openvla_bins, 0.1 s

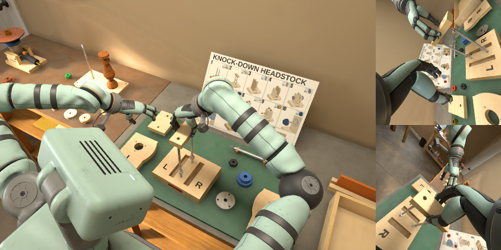R -9 17 856, 3 68 73, -85 -36 37, 37, tips 13 15 104, 21 65 105, 6 65 105. L -148 -19 945, 19 41 89, -97 25 9, 55, tips 13 -6 105, 20 -73 106, 6 -73 105. Base. Camera 908, -3 -68 -74

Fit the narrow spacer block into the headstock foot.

128 128 129 128 128 128 71 128 128 128 128 128 128 128 128 128 130 122 121 152 142 129 173 128 128 128 128 128 128 128 128 128 128 128 128
